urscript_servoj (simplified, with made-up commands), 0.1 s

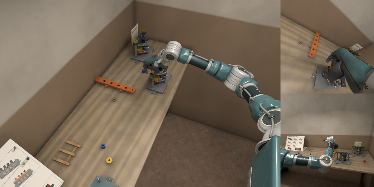R joints 43 64 -28 83 54 -69 23, 601 -477 164, 2 -1 -100, 96 -29 2, 19, tips 15 24 124, 15 73 125, 6 43 74, -10 41 66, -21 39 59. Torso joints 750. Base. Camera 318 313 924, 27 -62 -74, -92 -40 0
servoj([0.7423, 1.1217, -0.4856, 1.4547, 0.9389, -1.2030, 0.4084])
rq_move(204)
set_thumb([0.015, 0.024, 0.124])
set_index([0.015, 0.073, 0.125])
set_middle([0.006, 0.043, 0.074])
set_ring([-0.010, 0.041, 0.066])
set_little([-0.021, 0.039, 0.059])
set_torso([0.750])
set_base([0.000, 0.000, 0.0000])

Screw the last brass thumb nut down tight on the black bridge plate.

servoj([0.7070, 1.0829, -0.5055, 1.5645, 0.9547, -1.1875, 0.3744])
rq_move(198)
set_thumb([0.015, 0.021, 0.124])
set_index([0.014, 0.072, 0.125])
